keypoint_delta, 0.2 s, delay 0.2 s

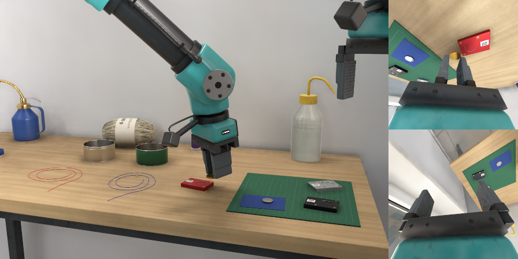R 252 65 526, 0 100 0, -76 0 65, 94. L 46 244 768, 14 99 8, -47 -1 89, 20. Camera 289, 0 21 98, 100 1 0

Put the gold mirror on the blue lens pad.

L552501445501500496497500504
